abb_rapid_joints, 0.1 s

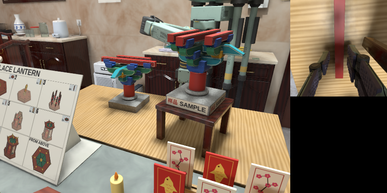R joints 26 103 -95 105 -79 82 -32, 667 217 61, 0 -1 -100, 94 34 0, 33. Torso joints 614. Base. Camera 1338 696 421, -62 -68 -39, -74 68 -2
MoveAbsJ [26.2,103.0,-95.0,105.3,-78.7,82.2,-32.0], vmax, fine, tool0;
g_MoveTo 33.4;
Set_torso [614.0];
Set_base [0.0,0.0,0.0];

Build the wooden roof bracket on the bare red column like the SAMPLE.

MoveAbsJ [26.4,102.9,-95.1,105.5,-79.0,81.8,-31.9], vmax, fine, tool0;
